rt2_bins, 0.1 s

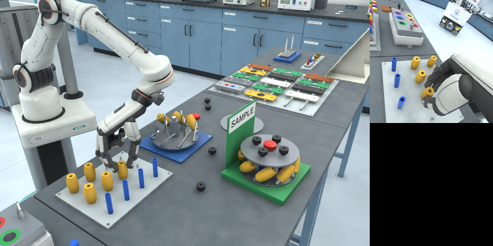R 637 123 52, 19 -7 -98, -34 -94 0, 21, tips 21 44 177, 34 87 178, 9 87 178, -14 57 92, -30 56 83. Camera 1399 -117 616, -75 45 -48, 53 85 -2

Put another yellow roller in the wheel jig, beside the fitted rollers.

0 128 128 129 128 128 128 245 128 128 128 128 127 128 128 128 128 128 128 126 128 128 127
